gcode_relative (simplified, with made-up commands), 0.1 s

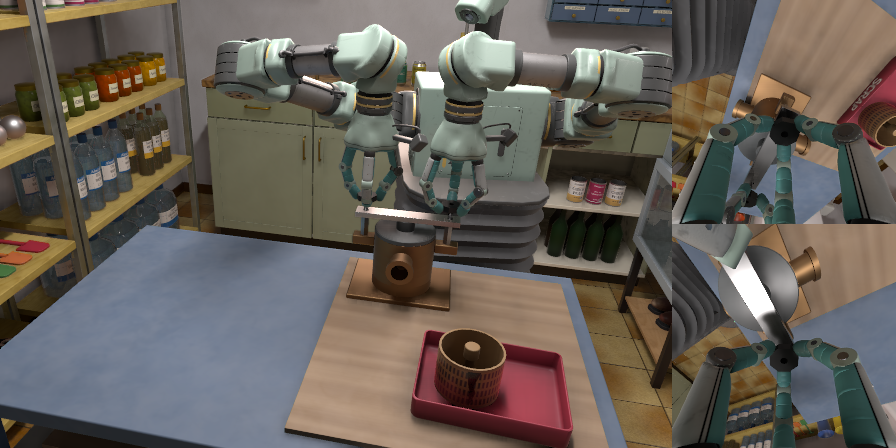R 388 -242 1066, 0 0 -100, 43 -90 1, 26, tips 0 -20 146, 17 11 145, -20 12 146. L 406 -100 1064, 0 0 -100, 68 73 0, 27, tips 0 21 146, 18 -11 146, -18 -11 146. Base. Camera 1276 -262 1446, -90 -4 -44, -5 100 3

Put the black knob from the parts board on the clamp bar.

T1 G91 G1 X-0.4 Y-1.1 Z-1.2 A0.0 B0.0 C0.0 S11.3
T2 G91 G1 X0.0 Y0.0 Z0.0 A0.0 B0.0 C0.0 S11.7
